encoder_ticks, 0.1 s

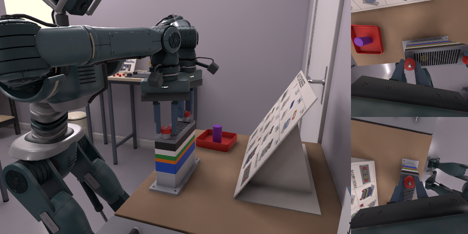R joints 107 52 -98 113 -79 91 136, 415 -211 168, 1 0 -100, -97 -24 0, 27. L joints 108 2 -101 81 -70 84 48, 436 -64 168, 0 1 -100, -46 -89 -1, 28. Torso joints 354. Base. Camera 573 -824 393, -20 93 -30, 98 21 -1
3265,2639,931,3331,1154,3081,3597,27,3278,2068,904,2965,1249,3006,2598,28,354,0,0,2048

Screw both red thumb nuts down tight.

3268,2634,927,3327,1160,3077,3786,20,3263,2073,923,2964,1231,3014,2412,19,354,0,0,2048
